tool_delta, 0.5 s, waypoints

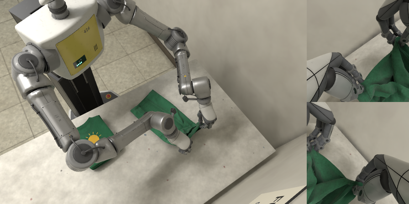R 173 1048 311, 3 100 3, 84 -1 -55, 0, tips 19 50 130, 20 64 135, 6 63 134, -11 59 131. L 283 1049 426, -3 100 -2, -52 0 85, 0, tips 18 -48 132, 26 -61 135, 6 -58 134, -11 -54 131. Base. Camera 1165, 3 89 46, 100 -3 0

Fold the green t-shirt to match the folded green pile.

R501482488500498502500t503528484i501477490m500490495r500500500 L505517489500500499500t504469482i495523489m500512494r500500500 B500500500
